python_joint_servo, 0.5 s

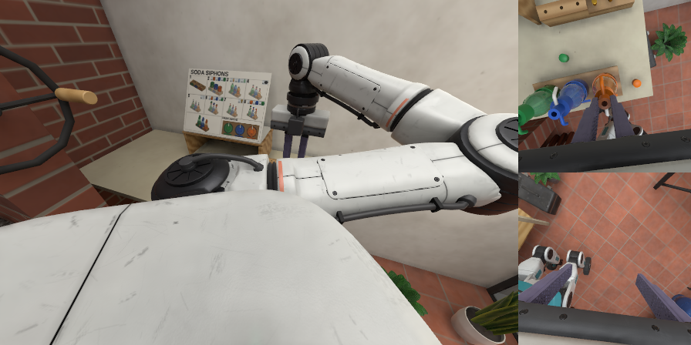R joints 18 109 14 128 -55 102 -138, 264 -352 298, 0 0 -100, 0 -100 0, 128. L joints 98 -14 73 124 72 101 124, 256 463 232, 0 0 -100, 83 -55 0, 23. Torso joints 311. Base. Head 79 38. Camera 86 85 533, 15 77 -62, 98 -19 0
right.servo_j([0.314, 1.899, 0.244, 2.242, -0.958, 1.786, -2.415])
right.gripper.move(0.128)
left.servo_j([1.715, -0.247, 1.269, 2.158, 1.261, 1.765, 2.163])
left.gripper.move(0.023)
torso.move(0.311)
base.move(0.000, 0.000, 0.000)
head.move(1.380, 0.669)

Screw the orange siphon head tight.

right.servo_j([0.307, 1.906, 0.249, 2.241, -0.955, 1.781, -2.415])
left.servo_j([1.761, -0.261, 1.326, 2.165, 1.254, 1.704, 1.768])
left.gripper.move(0.011)
